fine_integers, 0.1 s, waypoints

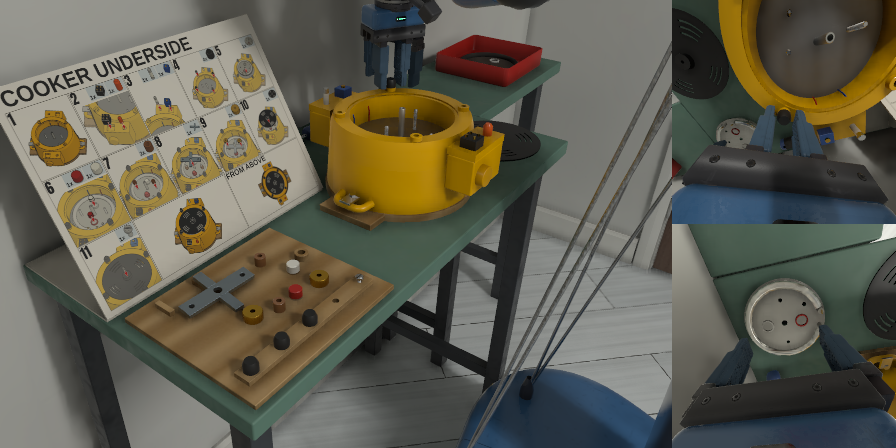R 549 -335 74, 0 0 -100, -98 21 0, 94. L 475 -139 141, 1 -1 -100, 65 76 0, 27. Base. Camera 88 840 520, 38 -75 -54, -89 -45 0
54911,-33512,7406,-19747,24426,31,9400,47504,-13931,14061,10820,29356,-87,2705,0,0,0

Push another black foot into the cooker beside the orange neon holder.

54951,-33509,7403,-19726,24434,-58,9400,47525,-13943,14227,10829,29459,19,2705,-25,42,5
